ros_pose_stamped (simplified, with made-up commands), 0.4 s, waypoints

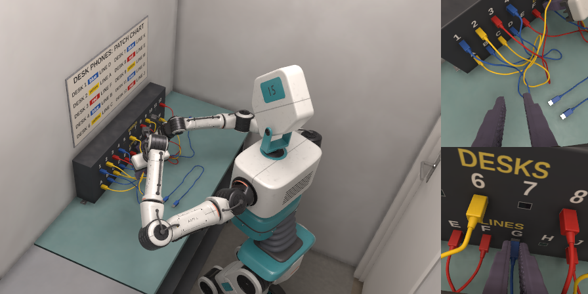R 647 151 67, 62 24 -74, 37 -93 1, 13. L 395 347 214, 40 -8 -91, -20 -98 0, 28. Camera -560 1135 1472, 46 -59 -66, -72 -68 12
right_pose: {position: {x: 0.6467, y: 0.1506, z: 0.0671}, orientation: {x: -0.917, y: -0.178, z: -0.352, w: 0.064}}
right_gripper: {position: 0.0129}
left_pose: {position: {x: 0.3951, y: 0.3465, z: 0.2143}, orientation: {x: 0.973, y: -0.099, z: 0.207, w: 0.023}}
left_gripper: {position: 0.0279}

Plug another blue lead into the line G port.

right_pose: {position: {x: 0.6608, y: 0.1560, z: 0.0669}, orientation: {x: -0.914, y: -0.178, z: -0.358, w: 0.067}}
right_gripper: {position: 0.0000}
left_pose: {position: {x: 0.3963, y: 0.3473, z: 0.2136}, orientation: {x: 0.973, y: -0.099, z: 0.206, w: 0.023}}
